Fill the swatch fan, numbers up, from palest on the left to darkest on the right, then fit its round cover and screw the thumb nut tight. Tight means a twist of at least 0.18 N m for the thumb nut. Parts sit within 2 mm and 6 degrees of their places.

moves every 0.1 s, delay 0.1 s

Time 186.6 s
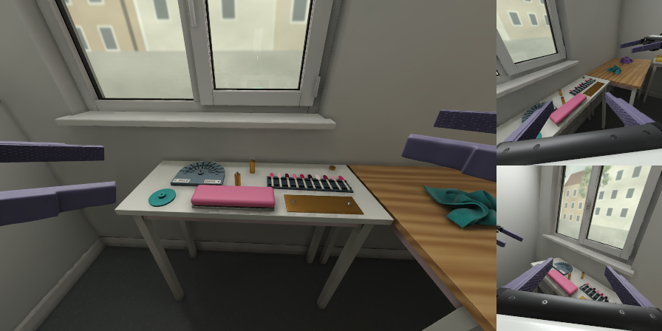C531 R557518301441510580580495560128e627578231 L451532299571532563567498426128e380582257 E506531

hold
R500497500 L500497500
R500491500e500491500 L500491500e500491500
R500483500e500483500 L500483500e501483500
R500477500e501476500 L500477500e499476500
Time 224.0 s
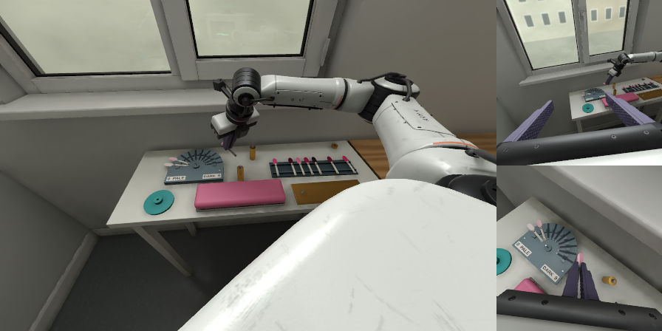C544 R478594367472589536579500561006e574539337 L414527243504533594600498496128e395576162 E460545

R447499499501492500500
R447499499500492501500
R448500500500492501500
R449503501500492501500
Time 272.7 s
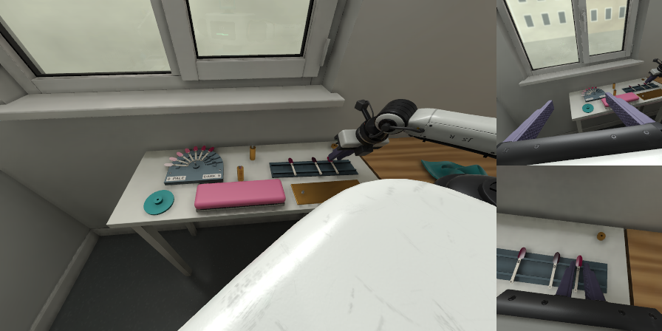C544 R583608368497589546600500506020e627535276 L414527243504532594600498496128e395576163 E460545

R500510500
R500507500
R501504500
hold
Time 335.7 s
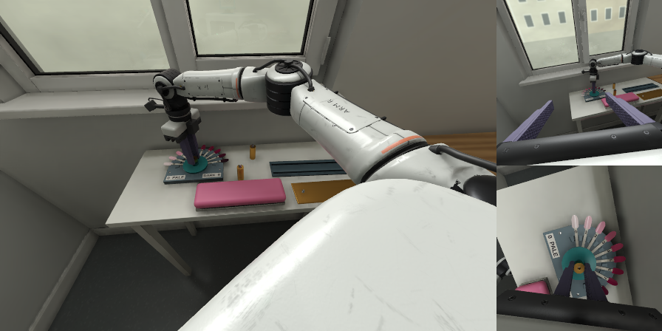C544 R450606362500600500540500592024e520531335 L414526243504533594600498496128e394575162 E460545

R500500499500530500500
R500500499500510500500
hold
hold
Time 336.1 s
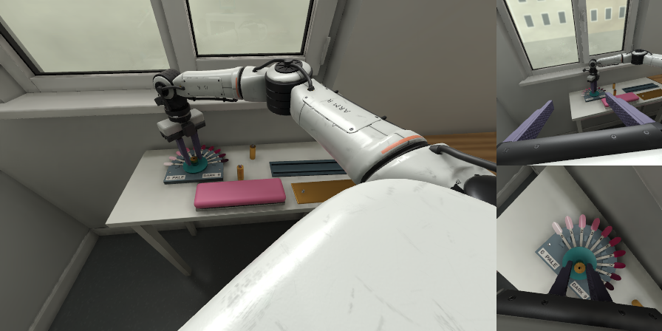C544 R450606361500600500570500572035e520531335 L414526243504532594600498496128e394575162 E460545

hold
R500500500500478500500
R500500500500457500500
R500500500500449500500
R500500501500449500500
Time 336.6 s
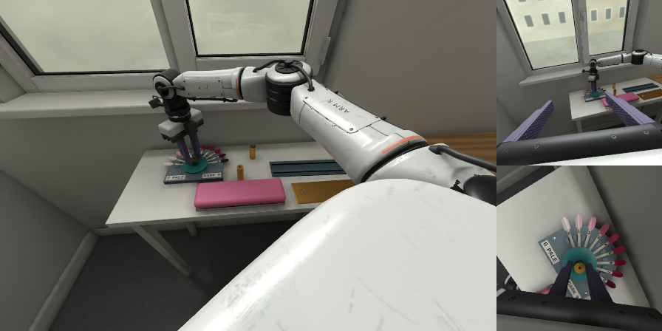C544 R450606361500600500543500590035e520532335 L414526243504532594600498496128e394575162 E460545

R500500500500449500500
R500500500500448500500
R500500500500448500500
R500500500500449500500
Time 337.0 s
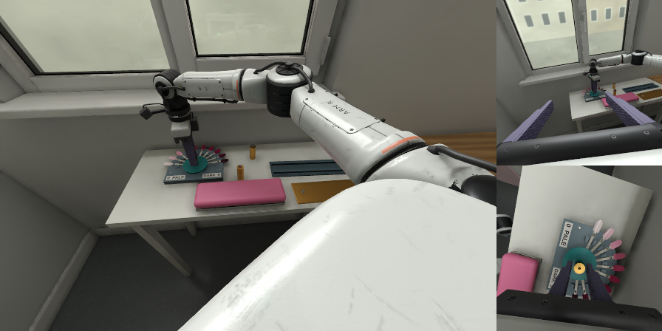C544 R450606361500600500467500594035e520533335 L414526243504532594600498496128e394575162 E460545

R500501500500449500500
R500500500500448500500
R500500500500448500500
R500500500500449500500
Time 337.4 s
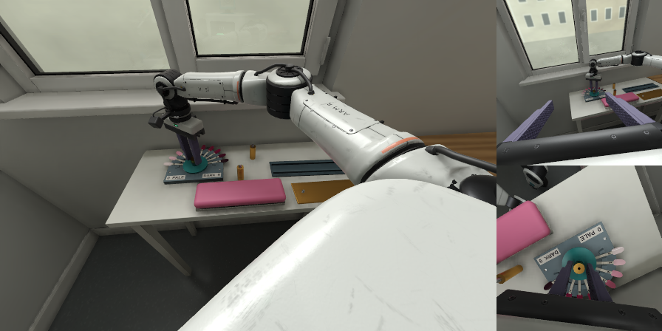C544 R450606361500600500410500543035e520534335 L414526243504532594600498496128e394575162 E460545

R501500500500449500500
R500500500501448500500
R500500500501448500500
R500500500500452500500
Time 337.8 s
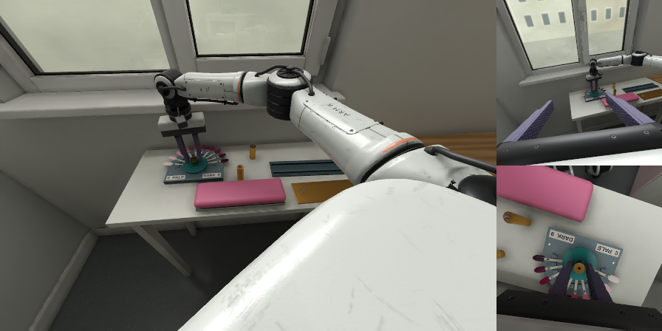C544 R450606362499600500406500467035e521534335 L414526243504532594600498496128e394575162 E460545

R500500500500471499500
R500500500500490499500
hold
R500500500500500500465
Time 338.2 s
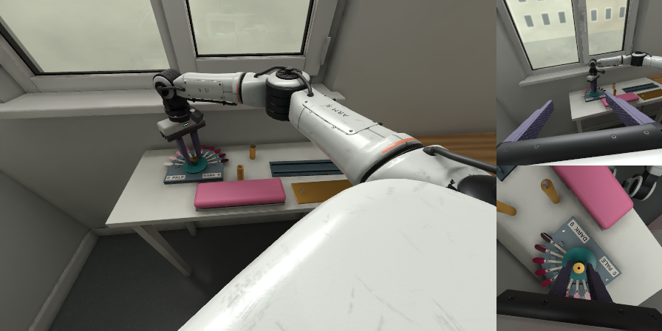C544 R450606361500600500430500428035e520535335 L414526243504532594600498496128e394575162 E460545

hold
hold
hold
R500500500500504501500
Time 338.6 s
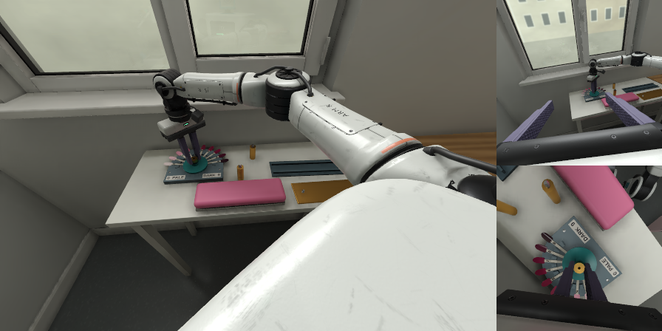C544 R450606362500600500430500428024e520535335 L414526243504532594600498496128e394575162 E460545

R500500500500522500500e500497500
R500500500500541500500
R499500500500550500500
R500500500500552500500
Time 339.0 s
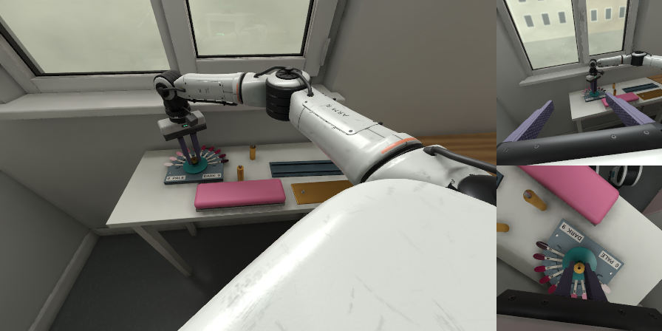C544 R450607362500600500411500454024e520535335 L414526243504532594600498496128e395576163 E460545

R500500500500552500500
R500500500500551500500
R500500500500551500500
R500500500500552500500
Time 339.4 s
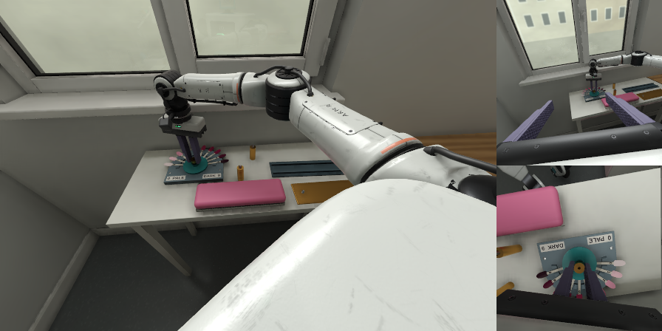C544 R450607362500600500405500530024e520535335 L414526243504532594600498496128e395576163 E460545

R500500500500552500500e501494499
R500500500500551500500
R500500500500551500500
R500500500500552500500
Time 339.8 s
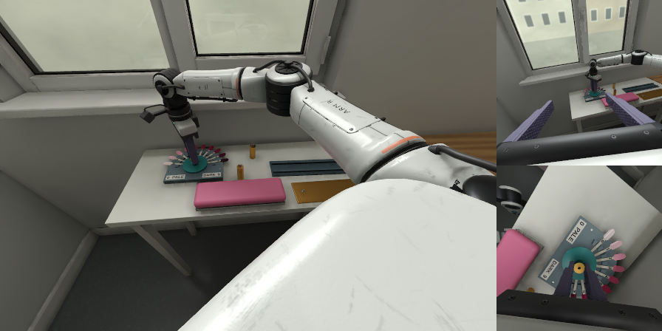C544 R450605362500600500454500589024e520532335 L414525243504532594600498496128e394574162 E460545

R500500499500552500500
R500500499500551500500
R500500499500551500500
R500500499500548500511
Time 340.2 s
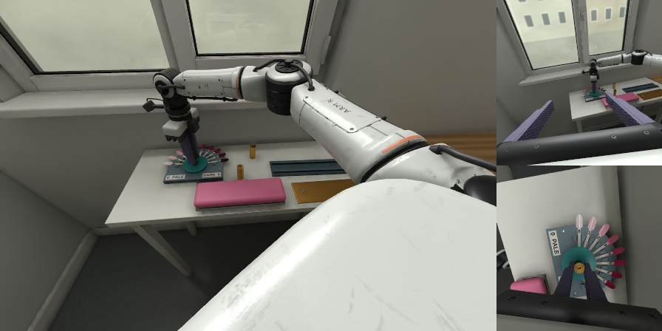C544 R450605362500600500530500595024e520531335 L414525243504532594600498496128e394574162 E460545

R500500499500530500500
hold
R500500499500501500500
R500500501500497500500
